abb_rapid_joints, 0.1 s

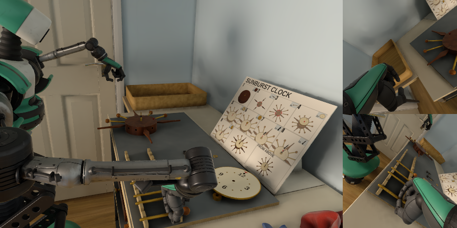R joints 84 74 -74 69 122 -90 -97, 484 -454 22, -1 -1 -100, -1 100 -1, 0, tips 17 36 107, 19 54 109, 7 43 74, -10 40 66, -22 39 60. L joints 119 104 -87 125 83 -73 23, 439 405 165, 0 1 -100, -100 0 0, 7, tips 17 -31 107, 18 -63 108, 7 -44 74, -10 -40 66, -21 -39 60. Torso joints 163. Base. Camera 331 -892 457, 30 89 -34, 95 -31 3
T_ROB_R: MoveAbsJ [83.9,74.4,-73.9,69.3,122.4,-90.5,-97.1], vmax, fine, tool0;
T_ROB_R: g_MoveTo 0.0;
T_ROB_R: Set_thumb [17.2,36.4,106.9];
T_ROB_R: Set_index [18.6,54.5,108.6];
T_ROB_R: Set_middle [6.6,43.2,74.4];
T_ROB_R: Set_ring [-9.7,40.4,66.4];
T_ROB_R: Set_little [-21.6,39.0,59.6];
T_ROB_L: MoveAbsJ [118.8,103.9,-86.9,125.5,83.4,-72.9,22.7], vmax, fine, tool0;
T_ROB_L: g_MoveTo 7.4;
T_ROB_L: Set_thumb [17.5,-30.9,106.8];
T_ROB_L: Set_index [17.7,-63.0,108.2];
T_ROB_L: Set_middle [6.6,-43.6,74.2];
T_ROB_L: Set_ring [-9.8,-40.2,65.9];
T_ROB_L: Set_little [-20.9,-39.1,59.8];
Set_torso [163.0];
Set_base [0.0,0.0,0.0];

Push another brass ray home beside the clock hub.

T_ROB_R: MoveAbsJ [83.8,74.4,-73.9,69.2,122.4,-90.5,-97.2], vmax, fine, tool0;
T_ROB_R: g_MoveTo 0.5;
T_ROB_R: Set_thumb [18.2,37.4,104.9];
T_ROB_R: Set_index [19.6,51.5,106.6];
T_ROB_R: Set_middle [6.6,43.2,72.4];
T_ROB_R: Set_ring [-9.7,40.4,64.4];
T_ROB_R: Set_little [-20.6,39.0,58.6];
T_ROB_L: g_MoveTo 7.9;
T_ROB_L: Set_thumb [17.4,-30.9,106.8];
T_ROB_L: Set_index [18.2,-62.3,108.1];
T_ROB_L: Set_middle [6.6,-43.8,73.7];
T_ROB_L: Set_ring [-9.9,-40.1,65.7];
T_ROB_L: Set_little [-20.7,-39.1,59.9];
Set_base [0.0,-0.1,0.0];
